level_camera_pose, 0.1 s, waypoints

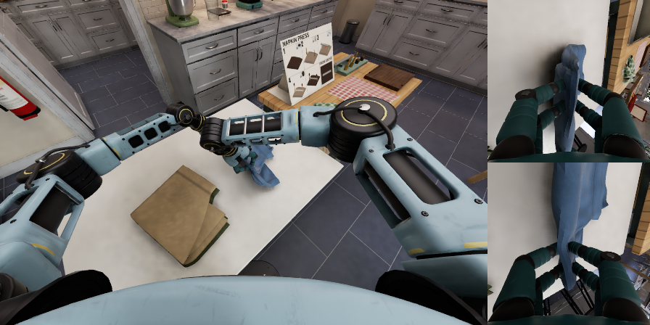R 12 494 353, 39 89 25, 75 -46 47, 2, tips 18 -12 129, 19 6 127, -19 10 129, -19 -9 128. L -71 495 494, 57 74 34, 64 -67 38, 5, tips 19 13 129, 19 -8 128, -19 -9 128, -19 11 129. Base. Head 0 54. Camera 622, 0 81 58, 100 0 0
R503624338539589525575454547002t500500500i500500500m500500500r500500500 L482624373557574534564433538005t500500500i500500500m500500500r500500500 B500500500 E500500

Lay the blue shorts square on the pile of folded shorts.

R503624338539589524575454547000t500520490i500473483m500469480r500530481 L482624374558574534564433538000t500479489i500528482m500529481r500469479 B494498517 E499500
